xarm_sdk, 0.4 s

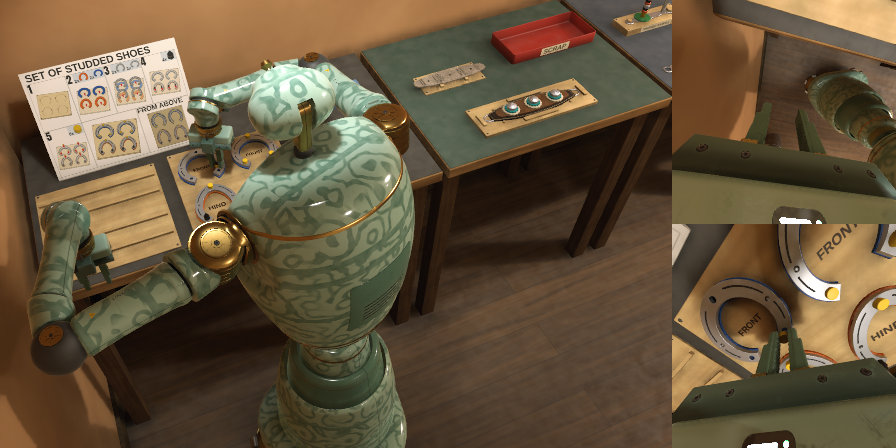R 516 -58 52, 1 0 -100, -78 -62 -1, 13. L 343 400 126, 0 0 -100, -38 -93 1, 35. Base. Camera -628 595 1303, 46 -45 -77, -70 -71 -1
right.set_servo_cartesian([516.1, -57.6, 51.9, -179.7, -0.1, -51.5])
right.set_gripper_position(98)
left.set_servo_cartesian([342.7, 400.1, 125.5, 179.7, 0.1, -22.3])
left.set_gripper_position(268)
base.move(0.0, 0.0, 0.0)

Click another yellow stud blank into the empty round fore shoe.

right.set_servo_cartesian([514.8, -58.0, 47.9, -179.7, -0.1, -51.5])
right.set_gripper_position(0)
left.set_servo_cartesian([342.6, 400.0, 125.6, 179.7, 0.1, -22.3])
base.move(0.1, 0.1, 0.0)
